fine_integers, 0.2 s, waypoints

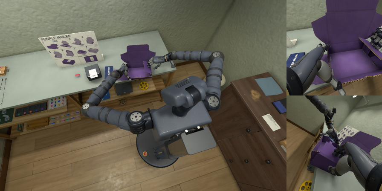R 571 -36 881, 9 45 -89, 18 87 45, 44, tips 15 17 124, 20 75 125, 4 76 125, -12 77 121, -27 79 109. L 584 168 850, -1 -57 -82, -100 5 -2, 96, tips 16 37 106, 22 -131 107, 3 -131 108, -13 -131 105, -31 -125 83. Base. Camera -113 254 1810, 42 -14 -90, -27 -96 2
57060,-3589,88090,3091,29956,7204,4379,1462,1701,12411,2026,7538,12547,443,7622,12489,-1239,7707,12146,-2737,7856,10909,58433,16792,84978,18200,-19284,5989,9600,1632,3655,10617,2237,-13061,10710,333,-13129,10767,-1254,-13087,10465,-3065,-12502,8340,0,0,0

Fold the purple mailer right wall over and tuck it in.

57184,-3506,88003,3035,29924,7202,4270,1466,1705,12412,2043,7472,12624,441,7554,12491,-1242,7708,12142,-2735,7938,10921,58483,16854,84074,18179,-19800,6939,9600,1540,3618,10637,1946,-12885,10693,453,-12938,10869,-1248,-13090,10465,-3040,-12480,8371,-1,0,3
